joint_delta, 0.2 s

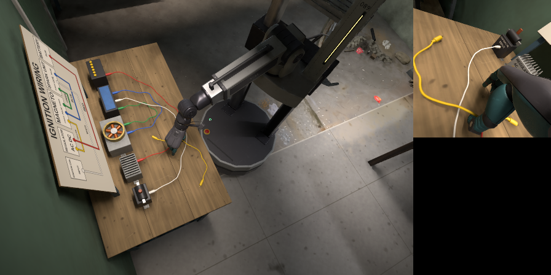R joints 14 74 41 20 -47 -36, 619 -89 853, -8 2 -100, 97 21 -7, 43, tips 15 5 120, 15 90 121, 6 36 87, -8 32 78, -18 32 71. Torso joints 695. Base. Camera 977 204 2019, -38 -18 -91, -66 74 14

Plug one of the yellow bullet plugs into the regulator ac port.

R501503499500497500501t500500500i500500500m500500499r500500500l500500501 B500500500
